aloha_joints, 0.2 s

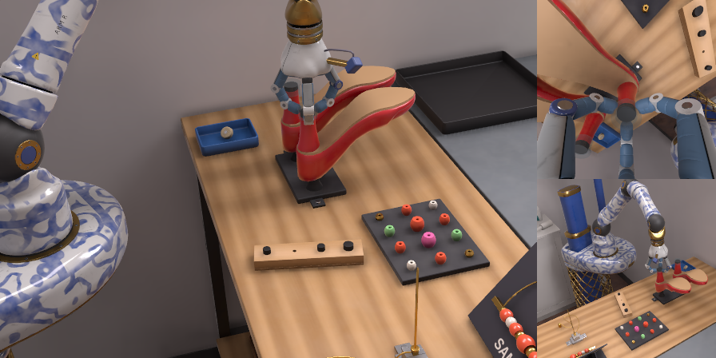R joints -17 38 -50 85 31 72 148, 547 -133 164, 0 2 -100, -99 10 0, 27, tips 0 -22 132, 18 11 132, -19 11 132. Torso joints 478. Camera -219 -1166 857, 46 71 -54, 81 -58 -7
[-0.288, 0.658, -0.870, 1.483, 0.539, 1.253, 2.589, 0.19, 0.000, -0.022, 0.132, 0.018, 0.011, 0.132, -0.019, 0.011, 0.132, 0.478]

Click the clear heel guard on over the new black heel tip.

[-0.285, 0.667, -0.864, 1.492, 0.546, 1.237, 2.584, 0.09, 0.000, 0.000, 0.115, -0.010, -0.006, 0.105, 0.009, -0.006, 0.105, 0.478]
